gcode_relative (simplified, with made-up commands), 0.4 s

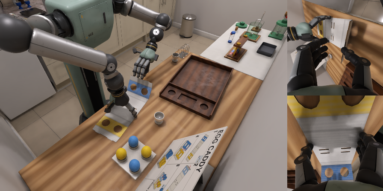R 456 -218 898, -4 16 -99, -100 -9 2, 123, tips 0 -71 145, 23 70 146, 0 69 147, -23 69 147. L 445 -37 994, 6 -74 -67, -5 67 -74, 36, tips 0 25 143, 23 -28 147, 0 -28 147, -23 -28 147. Base. Camera 845 -618 1579, -38 58 -72, 83 55 0

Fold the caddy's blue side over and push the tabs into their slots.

T1 G91 G1 X0.3 Y-1.3 Z-0.8 A0.0 B0.0 C0.0 S107.1
T2 G91 G1 X4.7 Y-58.0 Z-1.7 A1.6 B-0.1 C0.0 S35.7
T2 M100 (thumb) 0.0 3.1 0.7
M100 (base) 0.0 0.0 -0.1
